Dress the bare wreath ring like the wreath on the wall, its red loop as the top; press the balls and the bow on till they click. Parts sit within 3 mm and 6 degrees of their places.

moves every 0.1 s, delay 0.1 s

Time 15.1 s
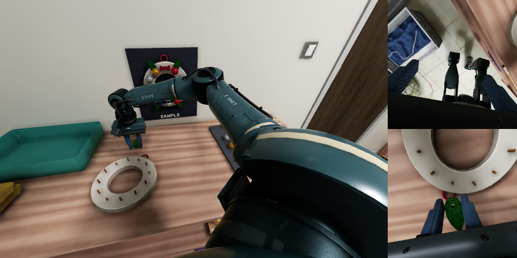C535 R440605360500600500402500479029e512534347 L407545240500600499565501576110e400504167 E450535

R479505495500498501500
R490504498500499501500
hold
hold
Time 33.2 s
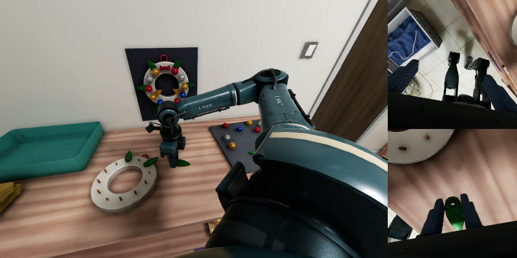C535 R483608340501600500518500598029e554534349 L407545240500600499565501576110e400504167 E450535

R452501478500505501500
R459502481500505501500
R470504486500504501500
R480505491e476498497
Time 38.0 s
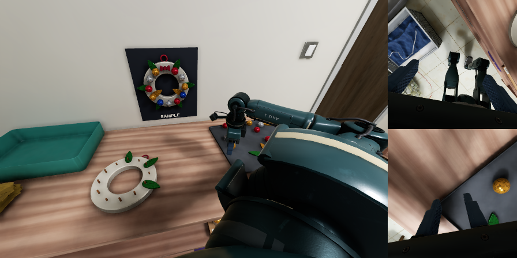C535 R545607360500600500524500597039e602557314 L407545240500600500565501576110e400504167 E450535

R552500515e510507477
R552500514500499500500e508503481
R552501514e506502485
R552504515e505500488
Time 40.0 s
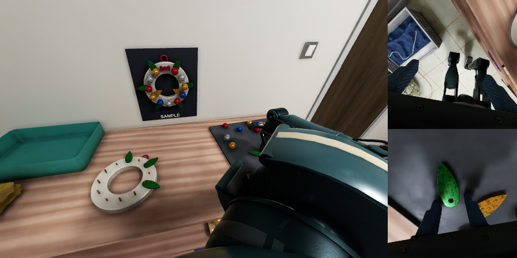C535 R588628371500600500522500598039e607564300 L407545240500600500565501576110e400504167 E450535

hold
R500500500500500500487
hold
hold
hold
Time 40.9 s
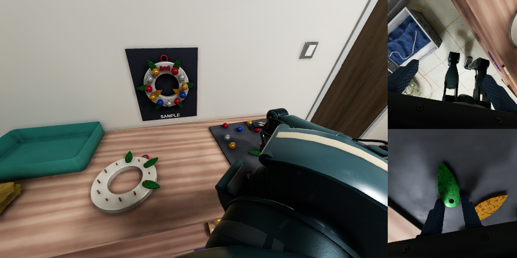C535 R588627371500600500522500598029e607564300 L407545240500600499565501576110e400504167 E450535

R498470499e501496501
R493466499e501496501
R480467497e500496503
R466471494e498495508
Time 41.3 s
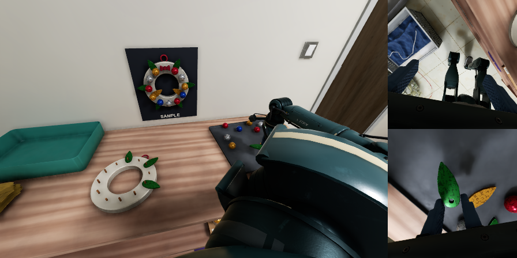C535 R586614371500600501522499597029e608562299 L407545240500600499565501576110e400504167 E450535

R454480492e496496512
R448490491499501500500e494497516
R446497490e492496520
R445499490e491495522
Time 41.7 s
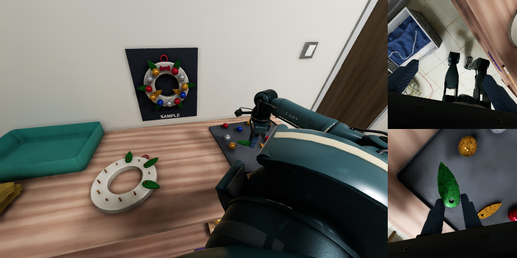C535 R567608368500600500523500597029e607560304 L407545240500600499565501576110e400504167 E450535

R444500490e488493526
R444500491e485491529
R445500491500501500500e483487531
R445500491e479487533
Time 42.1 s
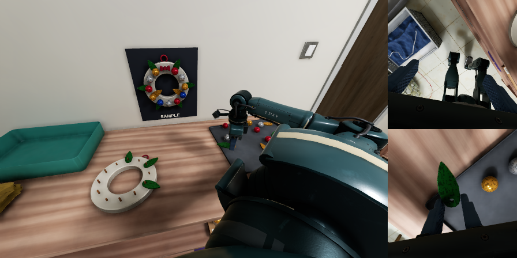C535 R546607364501600500523500597029e602557315 L407545240500600499565501576110e400504167 E450535

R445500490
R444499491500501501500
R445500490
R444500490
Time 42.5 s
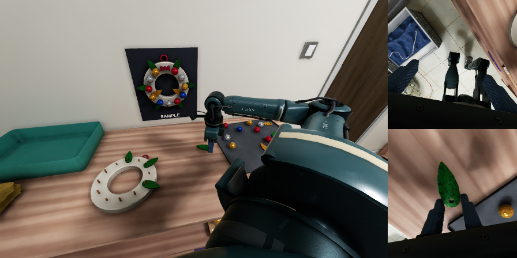C535 R520607360501600500524500597029e591550330 L407545240500600499565501576110e400504167 E450535

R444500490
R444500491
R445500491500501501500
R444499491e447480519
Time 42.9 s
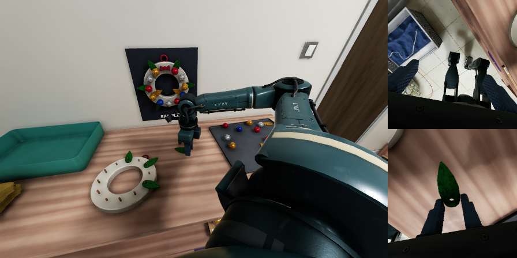C535 R496607356501600500525500597029e572540343 L407545240500600499565501576110e400504167 E450535

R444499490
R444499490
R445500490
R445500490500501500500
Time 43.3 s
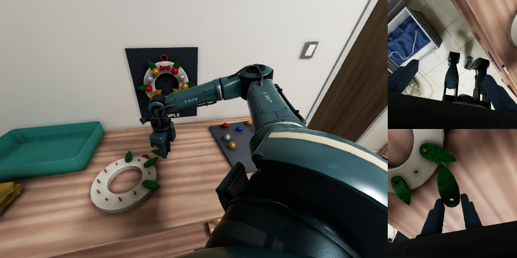C535 R473607351500600500525500597029e548533350 L407545240500600499565501576110e400504167 E450535

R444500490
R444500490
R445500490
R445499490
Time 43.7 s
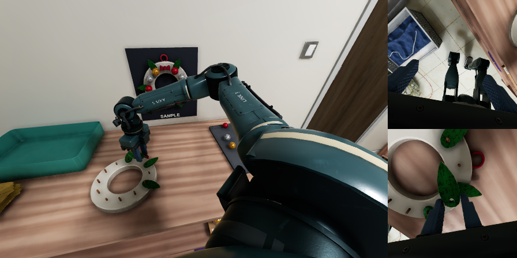C535 R450607347501600500527500596029e524532349 L407545240500600499565501576110e400504167 E450535

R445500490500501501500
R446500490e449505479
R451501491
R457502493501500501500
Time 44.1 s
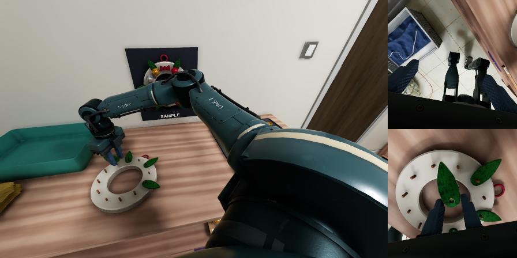C535 R427607343501600499527500596029e502535342 L407545240500600499565501576110e400504167 E450535

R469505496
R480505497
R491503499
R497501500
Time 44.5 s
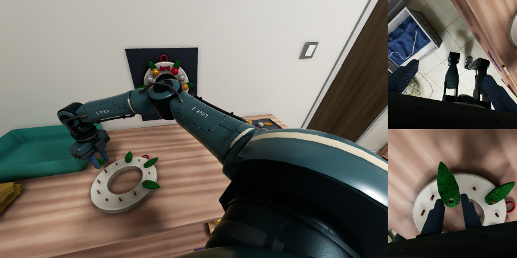C535 R415609341500600500528500596029e488538334 L407545240500600499565501576110e400504167 E450535

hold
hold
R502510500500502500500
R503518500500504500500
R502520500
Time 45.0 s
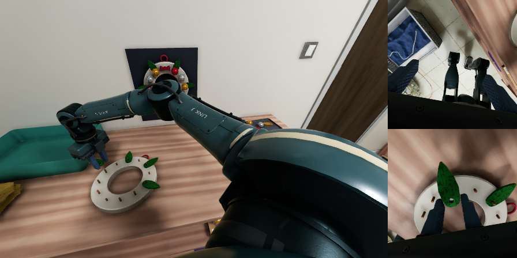C535 R415611341500600500529500596029e487539334 L407545240500600500565501576110e400504167 E450535

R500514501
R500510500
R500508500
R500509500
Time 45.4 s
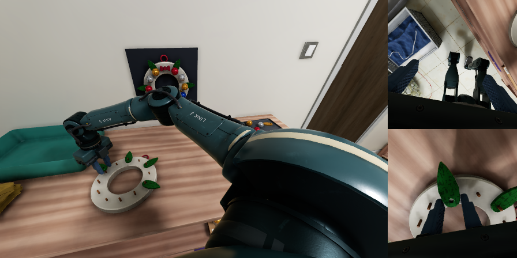C535 R415617341500600500531500595029e487543333 L407545240500600499565501576110e400504167 E450535

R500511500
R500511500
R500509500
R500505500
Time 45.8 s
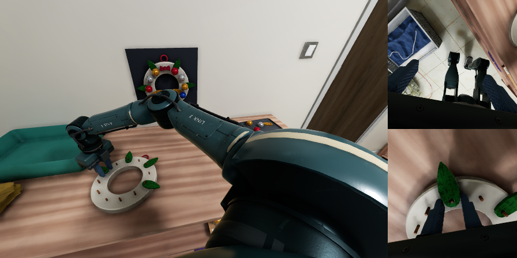C535 R415622341500600500531500595029e486545333 L407545240500600499565501576110e400504167 E450535

hold
hold
R500500500500500500506
hold
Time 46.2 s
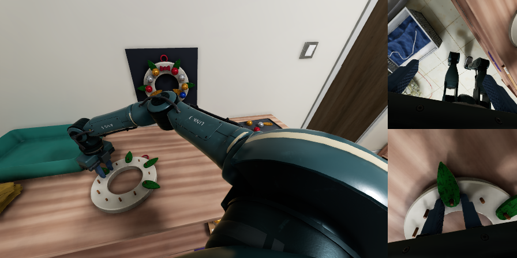C535 R415623341500600500531500595029e486546333 L407545240500600499565501576110e400504167 E450535

hold
hold
R500498500
R500490500
R501480500
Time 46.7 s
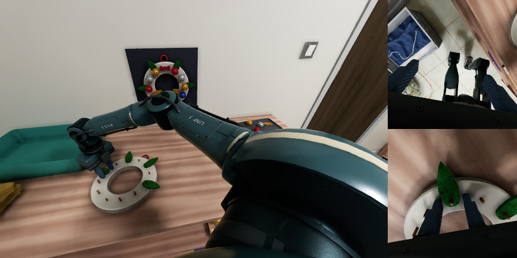C535 R415622341500600500531500595035e486546333 L407545240500600499565501576110e400504167 E450535

R508472502
R518469504500501500504
R533475507
R546484509
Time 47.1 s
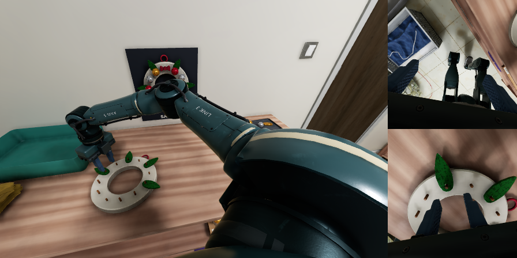C535 R420611342500600500532500595039e491539337 L407545240500600499565501576110e400504167 E450535

R554492511e551484524
R556497511e553488520
R557500511500501499500e553492516
R557501511
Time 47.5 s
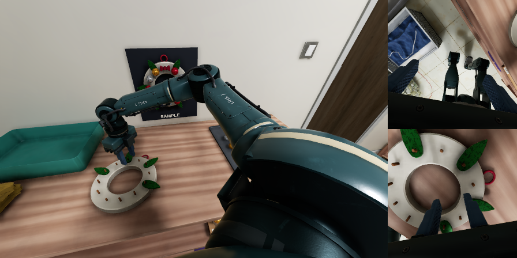C535 R443607346499600500532500595039e512532346 L407545240500600500565500576110e400504167 E450535

R557501511
R557501511
R557500511
R556500511499501499500
